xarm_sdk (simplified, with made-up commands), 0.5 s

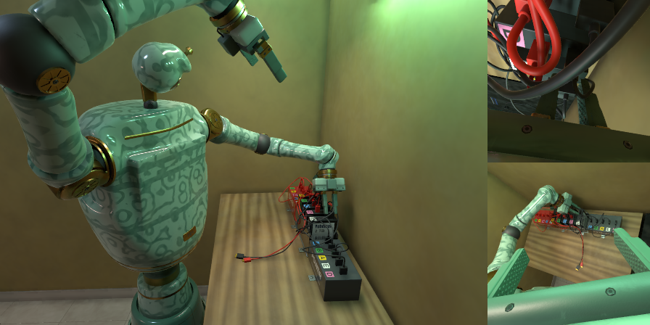R 383 36 692, 23 68 -69, 80 -54 -27, 110. L 489 397 175, 24 -45 -86, 87 49 -2, 23. Base. Camera 645 -542 700, -46 82 -34, 88 48 -2
right.set_servo_cartesian([383.2, 36.4, 692.1, -158.7, -42.0, 41.2])
right.set_gripper_position(850)
left.set_servo_cartesian([489.3, 396.9, 175.1, -179.0, 30.8, 120.0])
left.set_gripper_position(180)
base.move(0.0, 0.0, 0.0)

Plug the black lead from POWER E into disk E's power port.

right.set_servo_cartesian([383.5, 36.4, 691.7, -158.7, -42.0, 41.2])
left.set_servo_cartesian([485.0, 404.9, 193.4, -178.9, 31.0, 120.0])
left.set_gripper_position(245)
base.move(-0.1, 0.0, 0.0)
